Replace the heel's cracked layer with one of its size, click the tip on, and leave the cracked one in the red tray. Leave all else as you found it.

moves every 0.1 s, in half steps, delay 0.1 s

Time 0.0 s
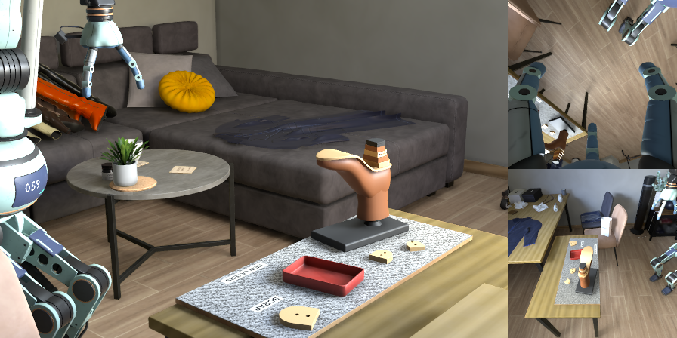C517 R412573675501600500530500595142t500418647i571541647m429541647e347480724

hold
B502500501
B509500502
B518499503
B527498505
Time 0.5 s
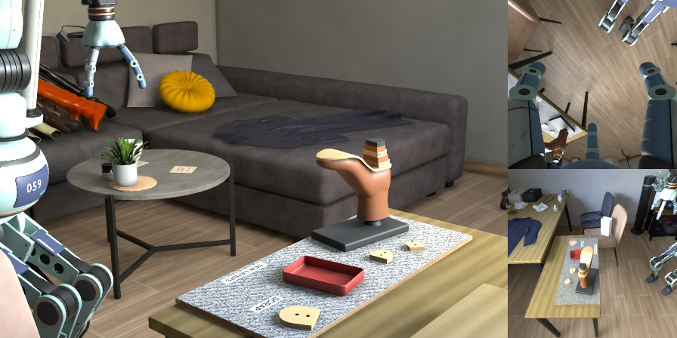C517 R415573675501600500530500595142t500418647i571541647m429541647e351480723

B536498508
B543498510
B549498510
B555498511
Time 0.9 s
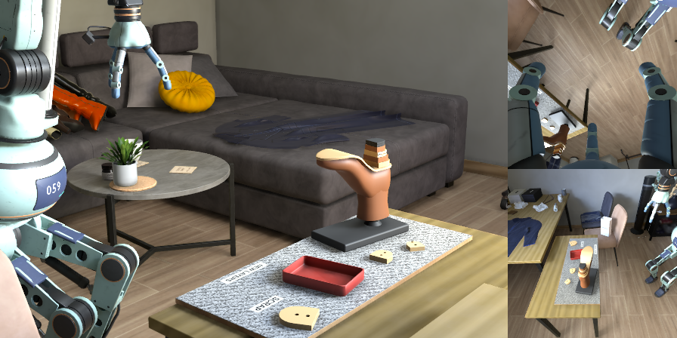C517 R434573670501600500527500596142t500418647i571541647m429541647e368480717

B561497513
B565497514
B568497514
B569497515
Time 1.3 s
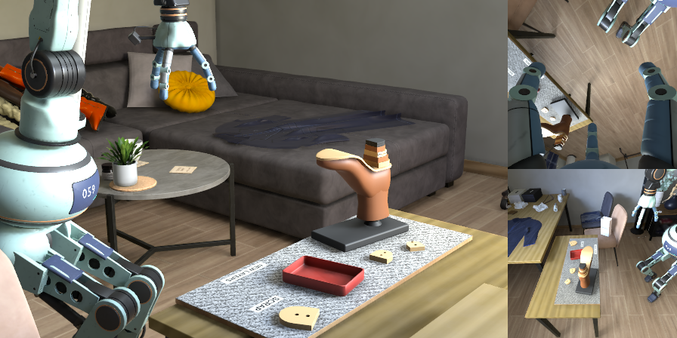C517 R458573665501600500524500597142t500418647i571541647m429541647e387480710

B568497515
B567497514
B566497514
B562498513
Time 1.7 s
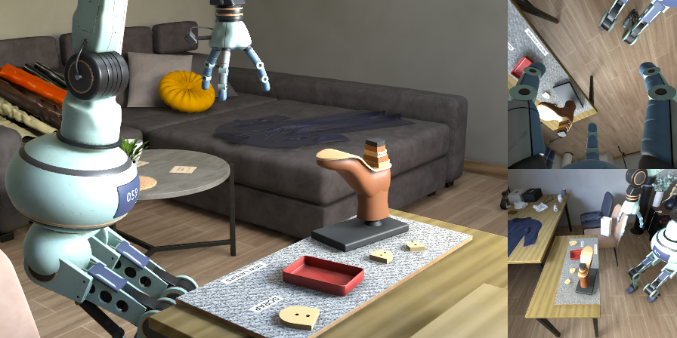C517 R490573660501600500519500598142t500418647i571541647m429541647e417480702

B557498512
B552498511
B546498510
B539498509
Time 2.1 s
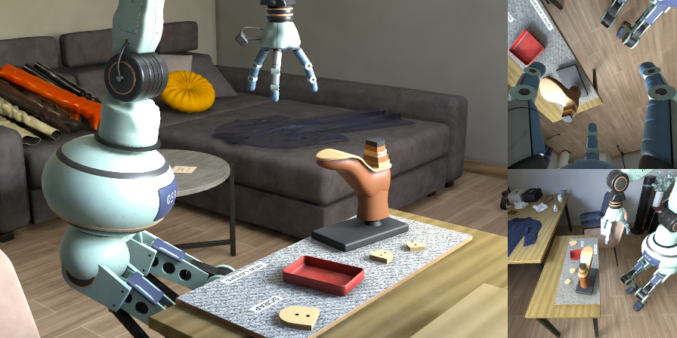C517 R515573657501600500516500599142t500418647i571541647m429541647e442480696

B532498507
B522499504
B514499503
hold
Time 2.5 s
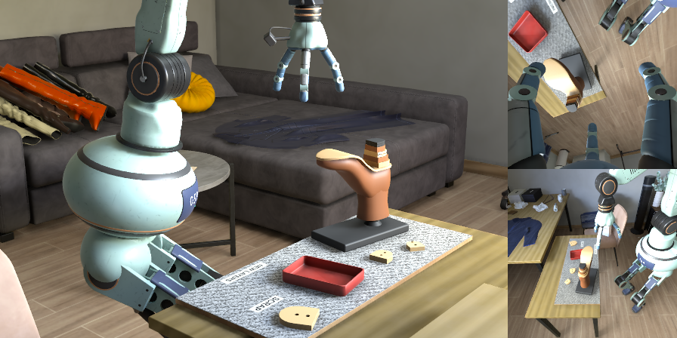C517 R529573656501600500514500599142t500418647i571541647m429541647e456480693

hold
hold
hold
hold
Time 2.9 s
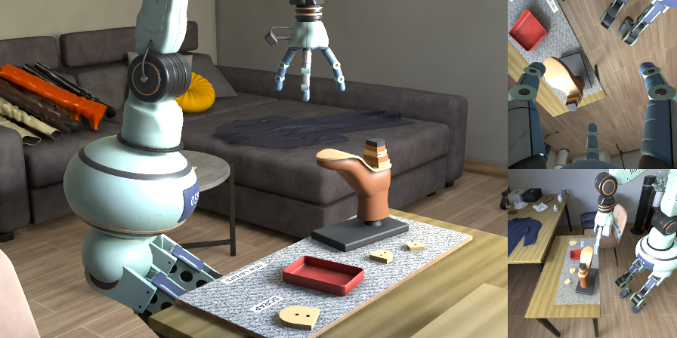C517 R528573656501600500514500599142t500418647i571541647m429541647e457480693

hold
hold
R514500500500508500500t500505500i495497500m505497500
R530500497500518500500t500512500i490494500m510494500
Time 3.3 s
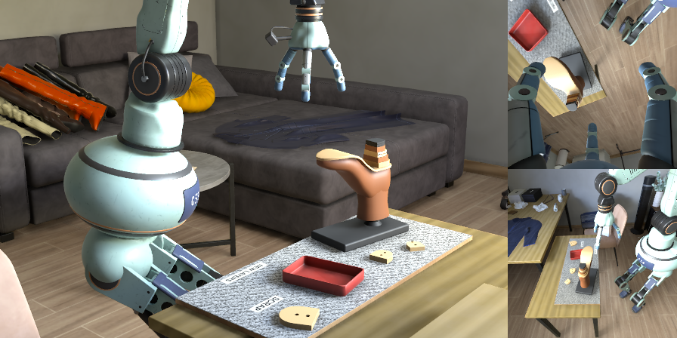C517 R529573656501600500515500599142t500418647i571541647m429541647e457480693

R547502495500532500500i490494500m510494500
R559504495500546500500t500510499i491495499m509495499
R567510494500556500500t500506500i491495500m509495500
R569518494500560500500t500505500i490495500m510495500
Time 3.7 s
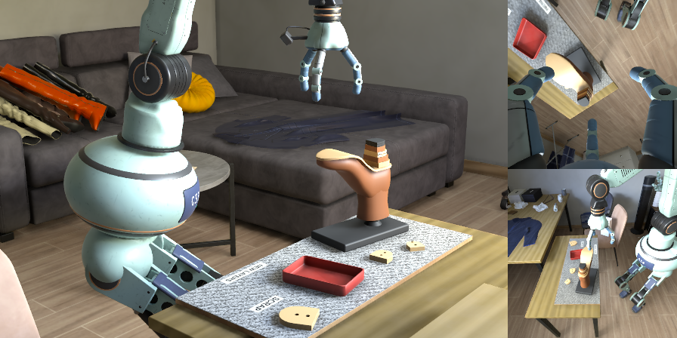C517 R540574655500600500542500591119t500432647i558534647m442534647e465481689

R565524493500556500500t500505500i490494500m510494500
R559526495498550500500t500507500i490494500m510494500
R547522495498540498500t500508500i496498500m504498500
R530516497500524498500t500508500i496498500m504498500
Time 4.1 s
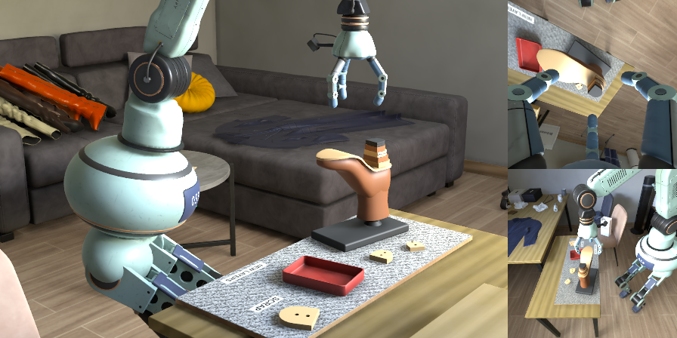C517 R555579653500600500576501565095t500440647i546527647m454527647e480487683

R516508498500512498500t500508500
Rt500499500i495497500m505497500
Rt500508500i483490498m517490498
Rt500502500i500499500m500499500
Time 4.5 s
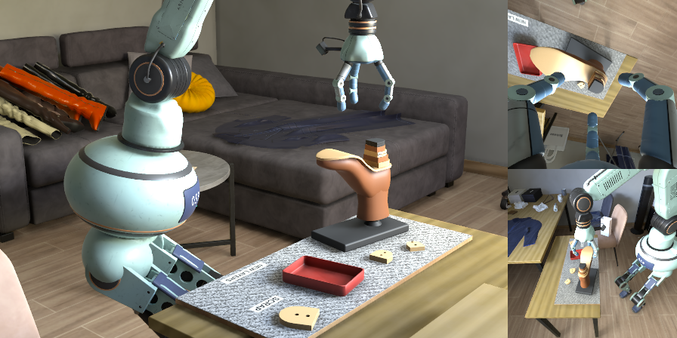C517 R557580653500600500580500561087t500445647i543525647m457525647e482488683

R500502500t500509500i498499500m502499500
R508512501t500512500i496498501m504498501
R518524500i490494500m510494500
R530544499t500512500
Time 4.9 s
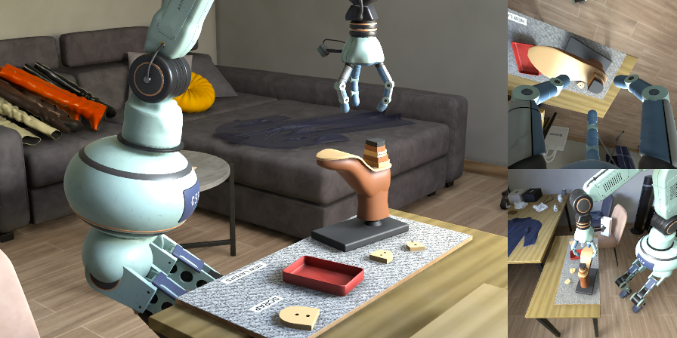C517 R558582653500600500579500561069t500457647i537521647m463521647e483488683

R536560498500498500500t500507499i491495498m509495498
R530562499t500517495i481489493m519489493
R520554500t500504499i495497499m505497499
R510542501t500499501i504502502m496502502
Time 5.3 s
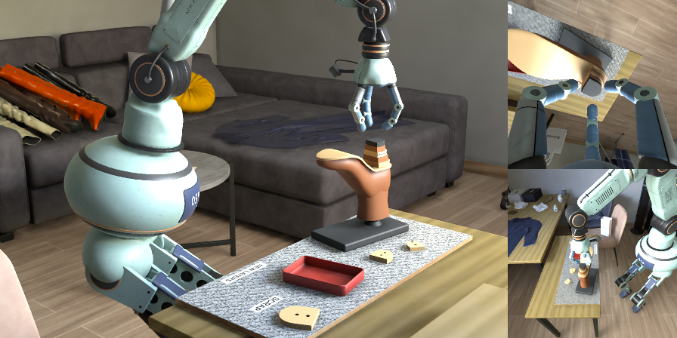C517 R565594653500600500579500561036t500471644i521512644m479512644e491494680

R502528500
R500514500
hold
hold
